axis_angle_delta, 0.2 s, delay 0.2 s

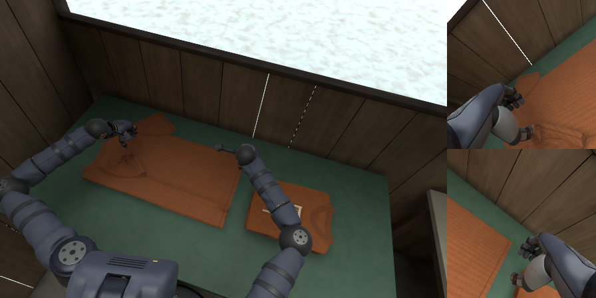R 687 3 152, 0 0 -100, 99 16 0, 38, tips 16 21 125, 21 73 125, 4 73 125, -13 74 122, -28 76 109. L 542 474 163, 6 1 -100, -98 -17 -6, 47, tips 15 -16 124, 21 -78 125, 4 -78 125, -13 -78 121, -28 -80 109. Base. Camera 60 -152 1078, 56 22 -80, 45 -89 7

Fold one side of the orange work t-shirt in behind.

right position: 0.0 0.0 0.0; gripper: 3.8; thumb: 0.0 0.0 0.0; index: 0.0 0.0 0.0; middle: 0.0 0.0 0.0; ring: 0.0 -0.1 0.0; little: 0.0 0.0 0.0
left position: -3.1 0.0 0.0; rotation: -0.50 0.86 -0.06 0.2; gripper: 4.7; thumb: 0.0 0.1 0.0; ring: 0.0 0.0 0.0; little: 0.0 0.0 0.0
base: 2.9 0.0 0.1
